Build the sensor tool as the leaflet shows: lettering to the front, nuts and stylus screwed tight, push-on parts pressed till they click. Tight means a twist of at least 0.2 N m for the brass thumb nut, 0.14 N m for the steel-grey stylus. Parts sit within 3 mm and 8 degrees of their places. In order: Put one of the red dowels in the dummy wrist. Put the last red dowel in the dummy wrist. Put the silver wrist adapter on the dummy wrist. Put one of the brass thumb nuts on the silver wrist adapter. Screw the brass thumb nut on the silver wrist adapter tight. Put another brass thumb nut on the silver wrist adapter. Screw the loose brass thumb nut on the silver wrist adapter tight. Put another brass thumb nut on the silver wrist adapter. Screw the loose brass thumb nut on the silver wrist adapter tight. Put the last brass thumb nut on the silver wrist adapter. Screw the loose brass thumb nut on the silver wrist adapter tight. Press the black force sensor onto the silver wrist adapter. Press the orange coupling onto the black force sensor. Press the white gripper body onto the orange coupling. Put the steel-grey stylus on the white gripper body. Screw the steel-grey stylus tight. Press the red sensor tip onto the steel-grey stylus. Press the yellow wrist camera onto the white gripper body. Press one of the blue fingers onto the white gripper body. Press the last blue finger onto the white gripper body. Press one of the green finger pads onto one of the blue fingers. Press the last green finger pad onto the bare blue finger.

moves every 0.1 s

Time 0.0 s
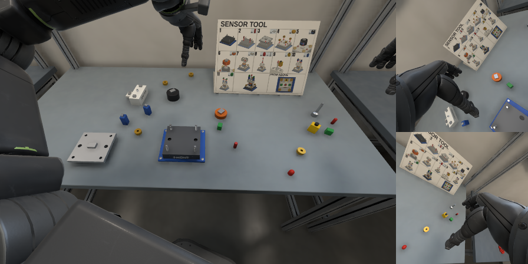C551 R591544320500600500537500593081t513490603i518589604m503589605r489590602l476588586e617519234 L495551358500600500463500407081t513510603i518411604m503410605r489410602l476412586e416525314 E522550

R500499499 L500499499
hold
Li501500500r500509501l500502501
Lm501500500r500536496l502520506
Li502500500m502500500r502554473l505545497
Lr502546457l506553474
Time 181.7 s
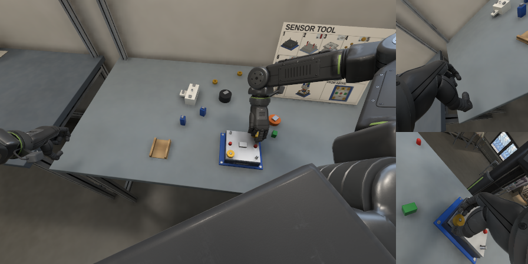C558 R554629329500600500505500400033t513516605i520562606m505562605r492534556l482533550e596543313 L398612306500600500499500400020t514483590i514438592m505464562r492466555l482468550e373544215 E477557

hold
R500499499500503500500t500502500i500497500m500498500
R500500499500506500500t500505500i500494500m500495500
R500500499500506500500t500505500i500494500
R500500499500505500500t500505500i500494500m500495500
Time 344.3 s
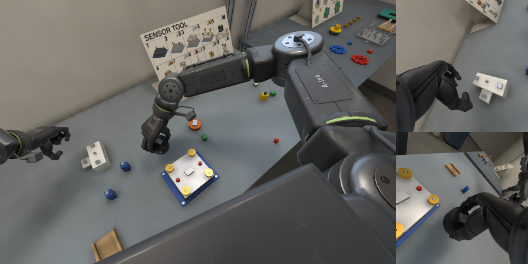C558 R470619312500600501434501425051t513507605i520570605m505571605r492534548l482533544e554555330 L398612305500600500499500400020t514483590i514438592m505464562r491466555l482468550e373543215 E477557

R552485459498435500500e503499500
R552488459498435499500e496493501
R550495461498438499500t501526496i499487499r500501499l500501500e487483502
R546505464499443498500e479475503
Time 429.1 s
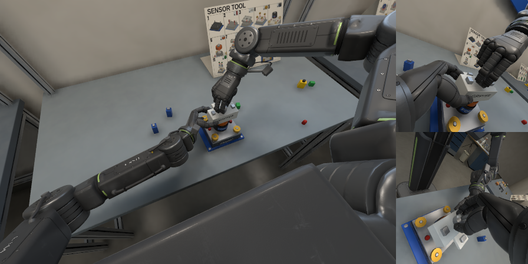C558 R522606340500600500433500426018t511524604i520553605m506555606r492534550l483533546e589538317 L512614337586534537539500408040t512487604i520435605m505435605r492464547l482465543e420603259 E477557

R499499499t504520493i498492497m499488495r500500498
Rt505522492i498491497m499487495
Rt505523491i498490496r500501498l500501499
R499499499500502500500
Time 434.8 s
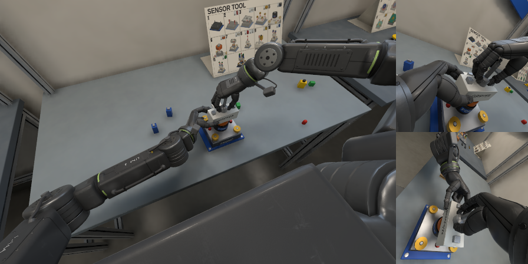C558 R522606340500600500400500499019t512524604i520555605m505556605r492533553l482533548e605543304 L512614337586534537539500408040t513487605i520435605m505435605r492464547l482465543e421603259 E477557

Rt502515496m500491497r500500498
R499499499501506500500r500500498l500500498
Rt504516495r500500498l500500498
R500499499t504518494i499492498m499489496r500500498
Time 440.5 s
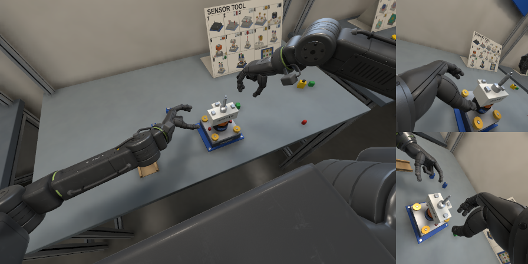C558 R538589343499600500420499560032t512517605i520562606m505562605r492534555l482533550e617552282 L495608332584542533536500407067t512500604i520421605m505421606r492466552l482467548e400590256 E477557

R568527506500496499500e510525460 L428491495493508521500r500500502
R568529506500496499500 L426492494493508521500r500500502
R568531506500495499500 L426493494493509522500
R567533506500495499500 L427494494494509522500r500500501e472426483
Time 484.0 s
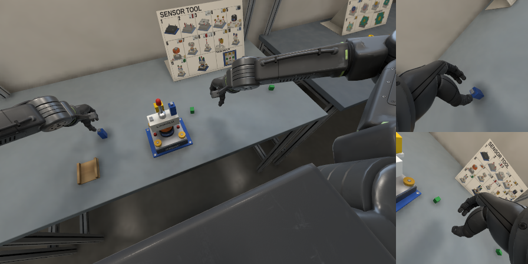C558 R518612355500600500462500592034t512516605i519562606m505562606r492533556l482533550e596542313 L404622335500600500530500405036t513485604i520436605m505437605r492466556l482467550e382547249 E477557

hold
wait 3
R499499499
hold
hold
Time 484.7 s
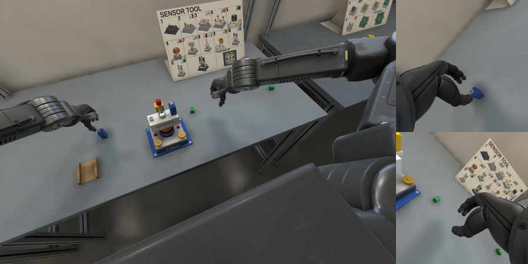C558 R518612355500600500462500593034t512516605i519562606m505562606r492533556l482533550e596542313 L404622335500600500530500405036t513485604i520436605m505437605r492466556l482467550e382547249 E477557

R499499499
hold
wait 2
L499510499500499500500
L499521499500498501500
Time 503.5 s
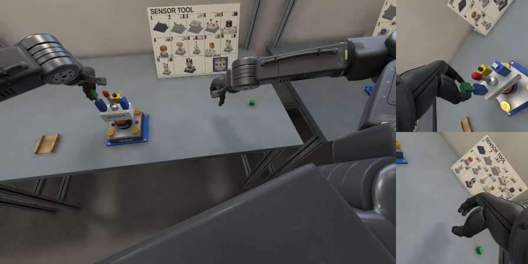C558 R518611355500600500462500593034t512516605i519562606m505562606r492533556l482533550e595542313 L418590341475597496514500401010t513478604i513449605m505462552r492465547l482465543e388539258 E477557

hold
hold
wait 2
L500502500500501500500
L500505500500502500500
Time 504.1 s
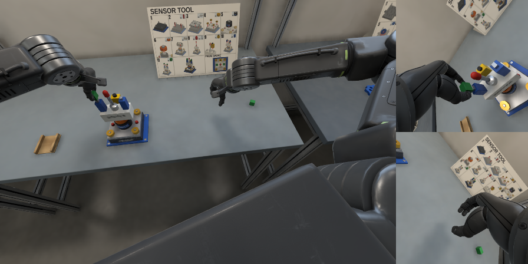C558 R518611355500600500462500593034t512516605i519562606m505562606r492533556l482533550e595542313 L418591341475597496514499401010t513478604i513449605m505462552r492465547l482465543e388539258 E477557

L500506500
L500505499
L499504499
L500504499
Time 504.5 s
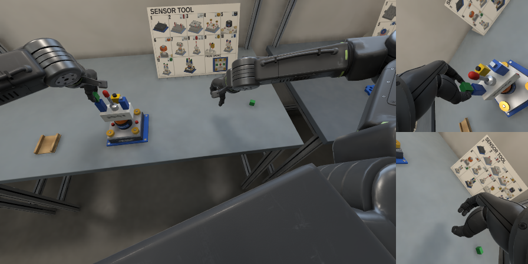C558 R518611355500600500462500593034t512516605i519562606m505562606r492533556l482533550e595542313 L418593342475597496513499401010t513478604i513449605m505462552r492465547l482465543e388540258 E477557

L500503499t500484495r499499500
L500503499
hold
hold
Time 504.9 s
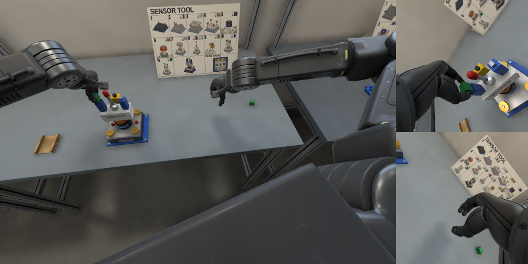C558 R518611355500600500462500593034t512516605i519562606m505562606r492533556l482533550e595542313 L418594342475597496513499401010t512477604i513448605m505462552r491464547l482465543e388541258 E477557

hold
Lt502486496
hold
hold
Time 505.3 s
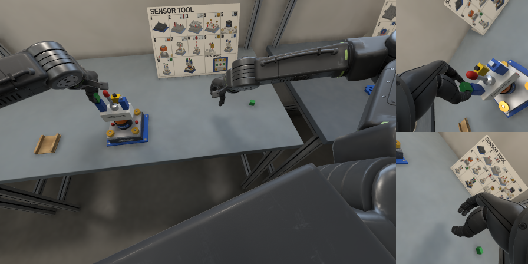C558 R518611355500600500462500593034t512516605i519562606m505562606r492533556l482533550e595542313 L418594342475597496513499401010t512477604i513448605m505462552r491464547l481465543e388541258 E477557

L500502498
L500504498
L500506498
L500506499
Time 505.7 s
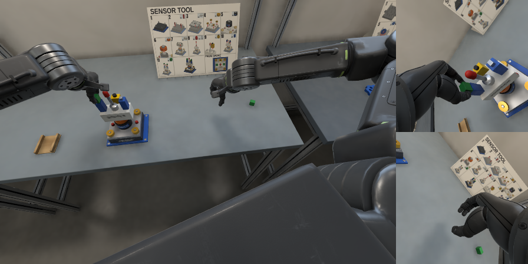C558 R518611355500600500462500593034t512516605i519562606m505562606r492533556l482533550e595542313 L418595342475597496513499401010t513477604i513448605m505462552r491464547l481465543e388542258 E477557

L500505499
hold
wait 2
Rt500497501i500504501m500496498
Rt500489501i498513501m499485489
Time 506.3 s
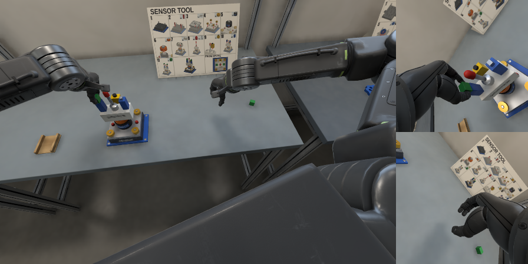C558 R518611356500600500462500593034t512516605i519563606m505562605r492533556l482533550e595542313 L418595342475597496513500401010t512477604i513448605m505462552r491464547l481465543e388542259 E477557

Rt500480500i496521500m499475472
Rt500477498i494521498m500479464
Rt501482498i495515497m501489469
hold
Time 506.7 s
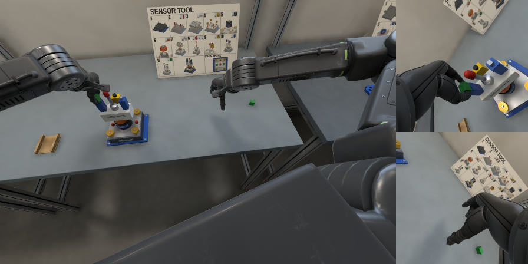C558 R518611356500600500462500593056t512493604i514586605m505537570r492533556l482533550e595542313 L418595342475597496513500401010t512477604i513448605m505462552r491464547l481465543e388542259 E477557

hold
Rt500499500m500500498
R501499500500499500500t500504501i500498501m500500499 Lt503489497i502511497
R508497504500495500500t500510501i500492501m500500499 L500502498t501496499i501504499
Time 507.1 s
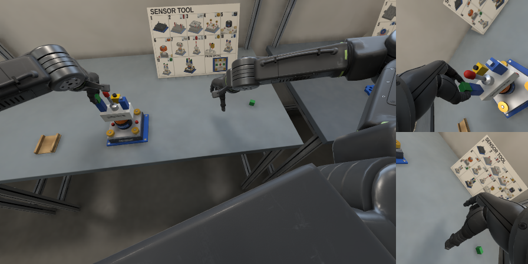C558 R518611356500600500462500592061t513490603i513589604m505537563r492533556l482533550e595542313 L418595342475597496513500401010t512477604i513448605m505462552r491464547l481465543e388542259 E477557

R519496509500490500500t500513501i500489501e519508484 L500500498500501500500t500501500i500499500
R534500517500482500500i500488501 Lt500501500i500499500
R547507523500475500500i500492499 L500498499500500500500t500502500i500498500
R555513528500471500500i500491499 L500489499t500502500i500498500
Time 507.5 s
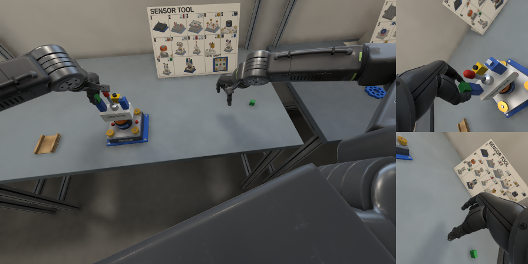C558 R526611360500600499448501585040t513504606i513575606m505537563r492533556l482533550e602544307 L418595342475597496512499401013t512479604i513446606m505462552r491464547l481465543e388542258 E477557

R559517530500469500500t500503498i500489500 L498479498500500499500t500506500i500493500m500500501r500501501l500501501
R560520531501468500500t500508499i500495500 L490474492500504497500i500493499m500503503r500500503l500500502
R559522531501468500500t500511500i500495500 L478476485501509495500t501503500m500502506r500502505l500501503
R557525531502469501500t500503500i500497500 L462484475500516491500i500497500m500501507r500501503l501502505e472499452
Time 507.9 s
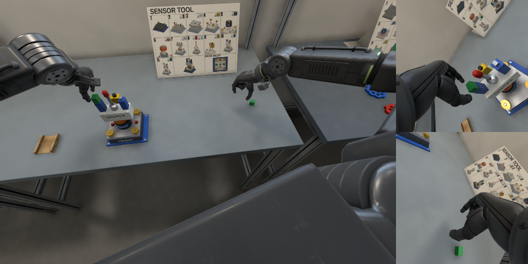C558 R542617368501600498425502566031t513508604i513567605m505536563r492533556l482533550e606547302 L416590341476597497510499401020t512484604i513440605m505464554r491465549l481465544e385540255 E477557

R553526529502470501500t500507500i501488499m500500498r500501498l500500499 L448493466500522488500m500499506r501502504l501501503e468506438
R543526523502475501500t500502500i500498500m499500500r500501500l501500500 L439502461499525485500m500499504l500500502e470513433
R532524517502480501500t500505499i500496499m500500499 L437509460499525484500m500500503l500500501e477516440
R519516510t499501500i499504500m500500501r500500501l500500501 L446515466500522486500r500500502l500500501
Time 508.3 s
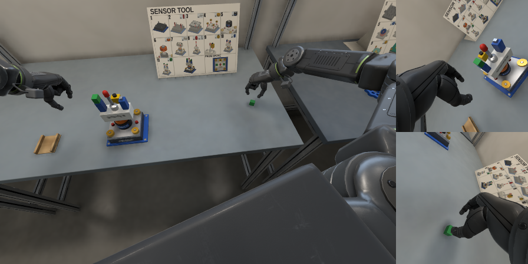C558 R560627378500600499408501538022t513515604i513561605m505536562r492534555l482533550e602551307 L400589330490600500484498401021t513484604i513437605m505463561r492467554l482466548e376543236 E477557

Ri499503500 L458518474500517490500m500500501l501501502
R504503501 L474515484500510494500
L487509491500505497500
hold
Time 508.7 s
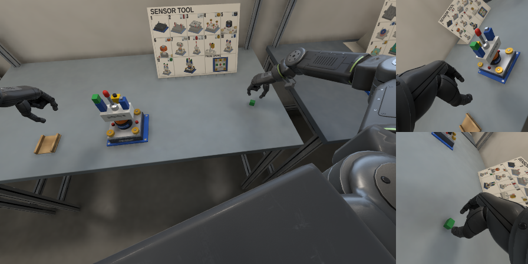C558 R562629379500600500406500534023t512515604i513563605m505536562r492534556l482533550e600553309 L389594323499600500470500405021t513484604i513437605m505464562r492467555l482467550e374547227 E477557

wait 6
L501500499
hold
hold
hold
R499507499
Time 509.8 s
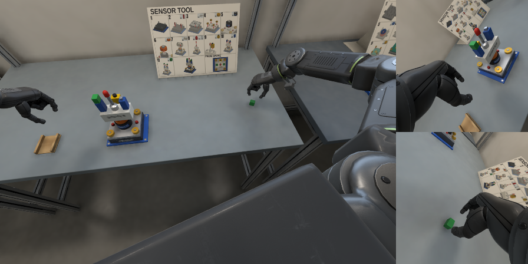C558 R562629379500600500406500534023t512515604i513564605m505536562r492534556l482533550e600553309 L389594323500600501469500405021t513484604i513437605m505464562r492467555l482467550e374547227 E477557

R499515499500501501500
R499523499
R500526498500502500500
R500524498
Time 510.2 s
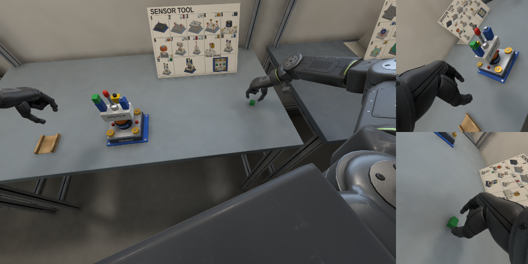C558 R562635379500600500406500535023t512515604i513564605m505536562r492534556l482533550e598556310 L389594323500600501469500405021t513484604i513437605m505464562r492467555l482467550e374547227 E477557

R500519498
R500512499
hold
hold
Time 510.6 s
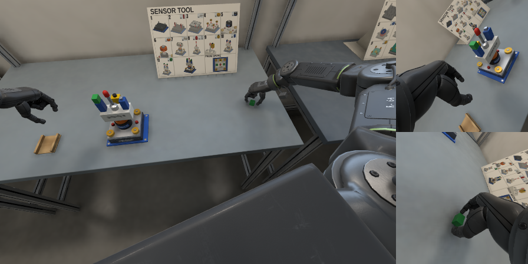C558 R562640379500600500407500536023t512515604i513564605m505536562r492534556l482533550e597558311 L389594323500600501469500405021t513484604i513437605m505464562r492467555l482467550e374547227 E477557

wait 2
Rt500503500i500498500
Rt500505500i500496500
Rt500505500i500496500
R500499499500499500500t500505500i500496500
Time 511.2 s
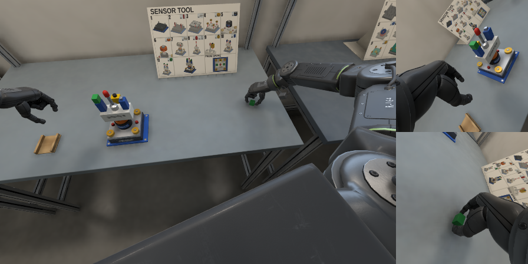C558 R562640379500600500407500536017t512519604i513561605m505536562r492534556l482533550e597558311 L389594323500600501469500405021t513484604i513437605m505464562r492467555l482467550e374547227 E477557

Rt500504500i500496500
Rt500504500i500496500
Rt500504500i500496500
Rt500504500i500496500
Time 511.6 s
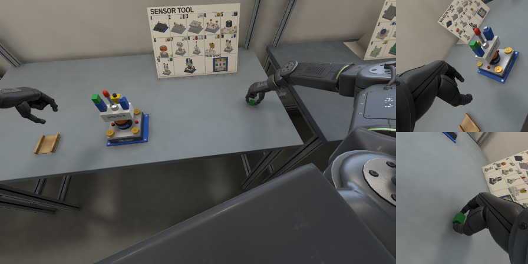C558 R562640379500600500406500535012t513523605i513557605m505536562r492534556l482533550e597559311 L389594323500600501469500405021t513484604i513437605m505464562r492467555l482467550e374547227 E477557

Rt500504500i500496500
Rt500503499i500497499
Rt501508497i501492497m500500498r500500498l501500498
Rt501514495i502487495m500500497
R499498498500501500500i502486496r500500497
R495491497500502500500m500500497l501500498
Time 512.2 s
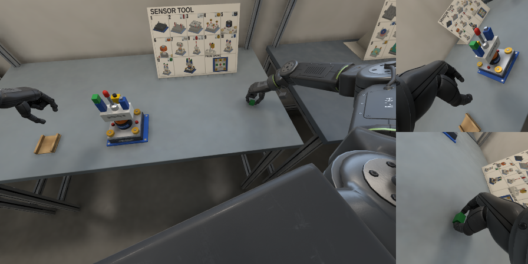C558 R562640379500600500406500535008t513525604i513555604m505537560r492534554l482533549e597558311 L389594323500600501469500405021t513484604i513437605m505464562r492467555l482467550e374547227 E477557

R489483495500503500500m500500497r500500498
R474475491500506501500r500500498l500500498
R459470488500510501500m500500497r500500498l500500498
R446468484500513501500
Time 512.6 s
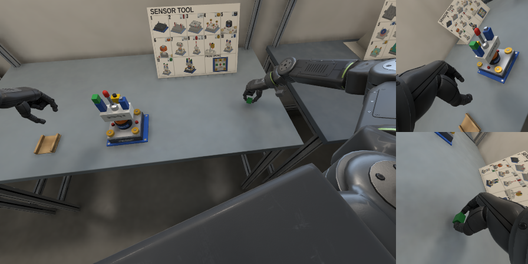C558 R556635377500600499408500540008t513525604i513555605m505537557r492534551l482533546e599555309 L389594323500600501469500405021t513484604i513437605m505464562r492467555l482467550e374547227 E477557

R439467482500515501500m500500498r500500498l500500498
R435467480500516501500m500500498r500500498e497481504
R433468480500516501500e493485508
R433469480500516501500e486488513
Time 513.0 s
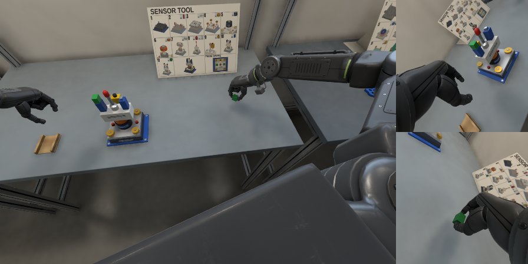C558 R539626373500600499415501553008t513525604i513555605m505537554r492534549l482533545e600548310 L389594323500600501469500405021t513484604i513437605m505464562r492467555l482467550e374547227 E477557

R433470480500517501500m500501499r500501498l500501499
R433470480500517502500
R433470480500517502500
R433470481500517502500
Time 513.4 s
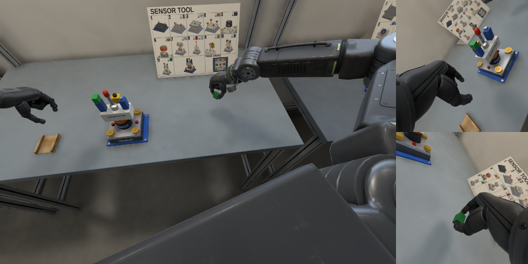C558 R518617366500600499426500567008t513525604i513555605m505538553r492535548l482534543e594545315 L389594323500600501469500405021t513484604i513437605m505464562r492467555l482467550e374547227 E477557

R433471481500517501500
R432472481500517501500m500500499r499501499l500501499e450488528
R432473480501517501500e444486527
R432473480501517501500
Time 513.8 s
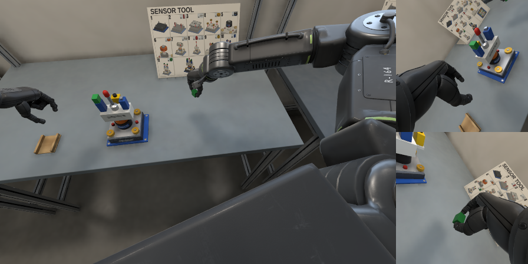C558 R494607360499600499441500581008t513525604i513555605m505538553r491535547l482535543e579542323 L389594323500600501469500405021t513484604i513437605m505464562r492467555l482467550e374547227 E477557

R432473479501517501500
R433474479500517501500e427484517
R433475479500517501500e425481511
R433475479500516501500e422480505
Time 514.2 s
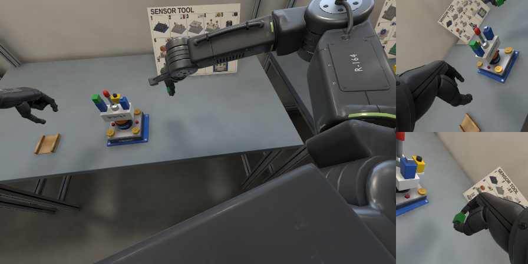C558 R473599354498600499457500590008t513525604i513555605m505538552r491535547l482535542e558537329 L389594323500600501469500405021t513484604i513437605m505464562r492467555l482467550e374547227 E477557

R432475479500516501500e418473496
R432476479500516501500e414465486
R433477479501517501500e414466478
R439481481501515501500e423478476
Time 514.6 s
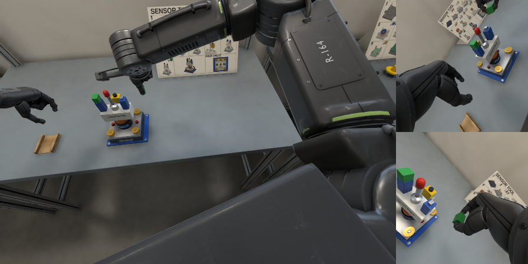C558 R452592348497600499473500596008t513525604i513555605m505538552r491535547l481535542e533527327 L390594323500600501469500405021t513484604i513437605m505464562r492467555l482467550e375547227 E477557

R448486483501513501500e435489476 L501499499
R464496488501509501500e453496481
R480505493e470499487
R492507497e484500493
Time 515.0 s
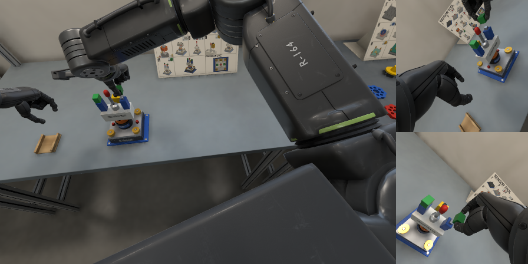C558 R438590344497600500485500599008t513525604i513555605m505538552r491535547l481535542e516524320 L390594323500600501469501405021t513484604i513437605m505464562r492467555l482467550e375547227 E477557

R498505498500501501500
hold
hold
hold
hold
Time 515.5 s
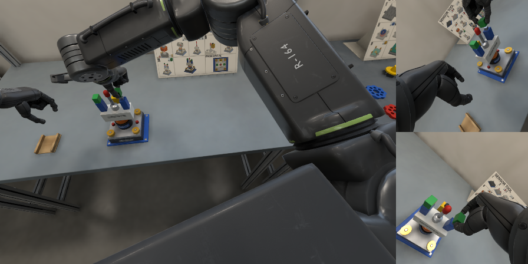C558 R437591343497600500486499599008t513525604i513555605m505538552r491535547l481535542e515524319 L390594323500600501469501405021t513484604i513437605m505464562r492467555l482467550e375547227 E477557

hold
hold
R502499500
R503499500
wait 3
R503502500501501499500
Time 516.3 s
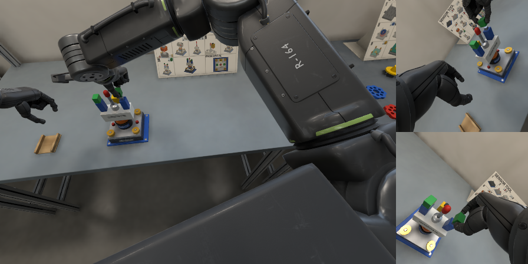C558 R437591344497600500486499599008t513525604i513555605m505538552r491535547l481535542e515524320 L390594323500600501469501405021t513484604i513437605m505464562r492467555l482467550e375547227 E477557

R504504500502502499500
R504504500
R503503499
R503503499
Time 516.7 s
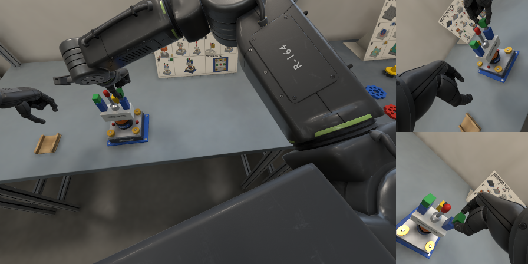C558 R438592344498600502488498599008t513525604i513555605m505538552r491535547l481535542e515524319 L390594323500600501469501405021t513484604i513437605m505464562r492467555l482467550e375547227 E477557

R502503499
R502504499
hold
R502503499
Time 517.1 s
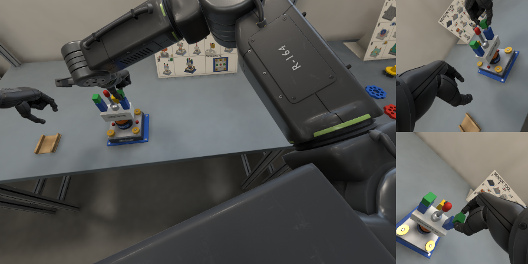C558 R438594344498600502488498599008t513525604i513555605m505538552r491535547l481535542e514525320 L390594323500600501469501405021t513484604i513437605m505464562r492467555l482467550e375547227 E477557

R502503499
hold
hold
hold
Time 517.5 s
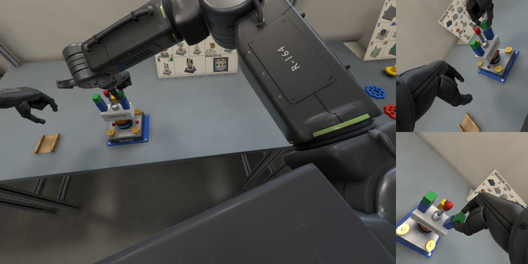C558 R438595344498600502488498599008t513525604i513555605m505538552r491535547l481535542e514525320 L390594323500600501469501405021t513484604i513437605m505464562r492467555l482467550e375547227 E477557

hold
R501502500
R501504500
R501506500
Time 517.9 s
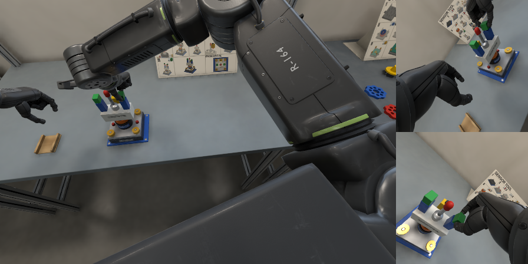C558 R438595344498600502488498599008t513525604i513555605m505538552r491535547l481535542e514525320 L390594323500600501469501405021t513484604i513437605m505464562r492467555l482467550e375547227 E477557

R502506499
R502505499
hold
hold
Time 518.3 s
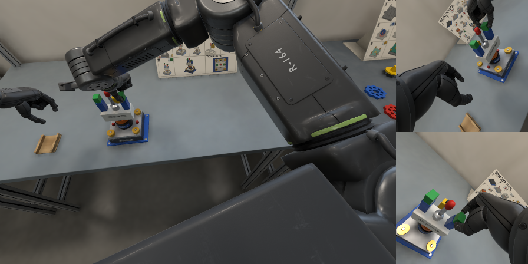C558 R438596344497600502488498599008t513525604i513555605m505538552r491535547l481535542e514526320 L389594323500600501469501405021t513484604i513437605m505464562r492467555l482467550e375547228 E477557

R502503500
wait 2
R502501500t500506498i501493498
R502500500500501500500t500501500i500500501
Rt500499500i500501500
R502498499500500500500t500499500i500502500
R502490499t500498500i500502499
R503480499t500498500i500503500
